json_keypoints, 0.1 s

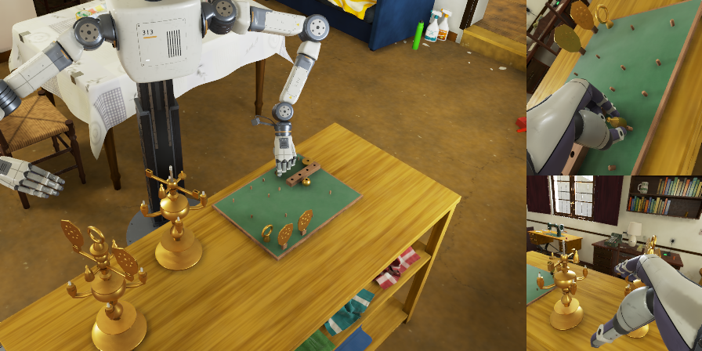R 551 -425 1178, 2 69 -72, 79 44 44, 96, tips 15 -12 123, 21 106 124, 4 106 125, -13 107 122, -28 104 102. L 385 340 857, 0 0 -100, -96 27 -1, 6, tips 15 -32 125, 16 -62 126, 7 -44 70, -10 -40 62, -21 -40 56. Base. Camera 1721 -324 2156, -68 31 -66, 38 93 4
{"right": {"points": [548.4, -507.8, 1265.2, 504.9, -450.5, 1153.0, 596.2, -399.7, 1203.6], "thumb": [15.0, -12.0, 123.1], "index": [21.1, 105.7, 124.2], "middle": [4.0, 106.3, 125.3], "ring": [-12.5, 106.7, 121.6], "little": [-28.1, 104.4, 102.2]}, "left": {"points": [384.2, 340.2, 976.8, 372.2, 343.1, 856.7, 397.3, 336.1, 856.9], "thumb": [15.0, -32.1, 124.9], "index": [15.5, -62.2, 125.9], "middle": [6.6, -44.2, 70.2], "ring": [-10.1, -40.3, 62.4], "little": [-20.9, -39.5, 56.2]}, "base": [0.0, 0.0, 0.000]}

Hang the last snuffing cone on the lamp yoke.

{"right": {"points": [548.1, -508.1, 1265.3, 504.7, -450.8, 1153.1, 595.8, -400.0, 1203.7]}, "left": {"points": [385.5, 337.6, 1012.8, 376.5, 339.8, 892.7, 395.8, 334.5, 892.8], "thumb": [16.0, -41.5, 122.8], "index": [16.7, -53.2, 123.6], "middle": [6.6, -44.2, 67.2], "ring": [-10.0, -40.3, 59.4], "little": [-20.9, -39.5, 54.2]}, "base": [-0.1, 0.0, 0.000]}
